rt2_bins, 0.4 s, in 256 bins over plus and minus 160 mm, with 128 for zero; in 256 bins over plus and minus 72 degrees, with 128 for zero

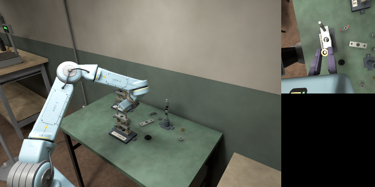R 601 61 201, 1 58 -82, 100 1 2, 15. Base. Camera -26 -592 767, 67 58 -47, 63 -77 -5

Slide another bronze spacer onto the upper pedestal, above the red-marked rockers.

0 128 128 125 128 128 128 255 128 128 128
